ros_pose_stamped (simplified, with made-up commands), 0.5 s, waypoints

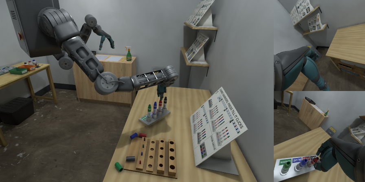R 533 -446 179, 1 -1 -100, 60 80 0, 25, tips 15 26 124, 24 67 125, 7 67 125, -10 40 66. L 455 70 421, 0 0 -100, -100 0 0, 96, tips 15 12 123, 21 -106 124, 4 -106 125, -13 -107 122. Camera -189 -1026 669, 59 67 -44, 76 -65 2
right_pose: {position: {x: 0.5326, y: -0.4460, z: 0.1793}, orientation: {x: 0.318, y: 0.948, z: -0.001, w: 0.007}}
right_gripper: {position: 0.0254}
right_thumb: {thumb_x: 0.0155, thumb_y: 0.0264, thumb_z: 0.1243}
right_index: {index_x: 0.0240, index_y: 0.0669, index_z: 0.1251}
right_middle: {middle_x: 0.0066, middle_y: 0.0668, middle_z: 0.1253}
right_ring: {ring_x: -0.0101, ring_y: 0.0398, ring_z: 0.0656}
left_pose: {position: {x: 0.4554, y: 0.0700, z: 0.4210}, orientation: {x: 0.707, y: -0.707, z: 0.000, w: 0.000}}
left_gripper: {position: 0.0960}
left_thumb: {thumb_x: 0.0151, thumb_y: 0.0120, thumb_z: 0.1231}
left_index: {index_x: 0.0211, index_y: -0.1057, index_z: 0.1242}
left_middle: {middle_x: 0.0040, middle_y: -0.1062, middle_z: 0.1253}
left_ring: {ring_x: -0.0125, ring_y: -0.1069, ring_z: 0.1215}

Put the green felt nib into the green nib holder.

right_pose: {position: {x: 0.3565, y: -0.5357, z: 0.1434}, orientation: {x: 0.460, y: 0.888, z: 0.001, w: 0.002}}
right_gripper: {position: 0.0170}
right_thumb: {thumb_x: 0.0153, thumb_y: 0.0298, thumb_z: 0.1243}
right_index: {index_x: 0.0239, index_y: 0.0634, index_z: 0.1251}
right_middle: {middle_x: 0.0066, middle_y: 0.0630, middle_z: 0.1252}
right_ring: {ring_x: -0.0101, ring_y: 0.0403, ring_z: 0.0668}
left_pose: {position: {x: 0.4543, y: 0.0698, z: 0.4206}, orientation: {x: 0.707, y: -0.707, z: 0.000, w: 0.000}}
